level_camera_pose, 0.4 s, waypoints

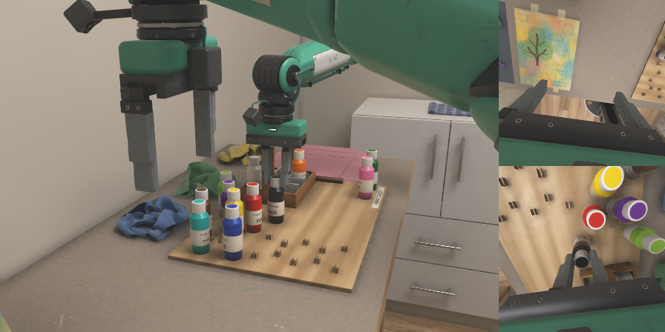R 50 319 933, 0 100 0, -93 0 37, 26. L -74 143 480, 0 100 0, 37 0 93, 110. Base. Camera 1242, 0 30 95, 100 1 0
R513580483500600500407500537026 L482536370500600500537500593110 B500500500

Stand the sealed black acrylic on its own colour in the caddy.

R513578483500600500407500537014
